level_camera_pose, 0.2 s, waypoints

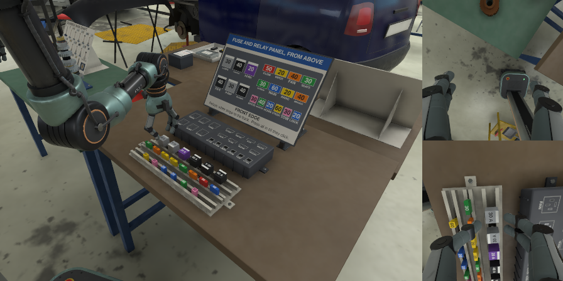R -155 510 746, 4 100 3, 68 -5 73, 37, tips 0 -28 145, 12 27 146, -12 27 146. L -729 358 994, 0 100 0, 96 0 -29, 126, tips 0 75 145, 12 -74 147, -12 -74 147. Base. Camera 1442, 1 59 81, 100 -1 0
R461628437504600503568495573037t500500500i500500500m500500500 L318590499500600500596500471126t500500500i500500500m500500500 B500500500

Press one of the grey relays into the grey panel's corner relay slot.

R461629437504600504568495573038
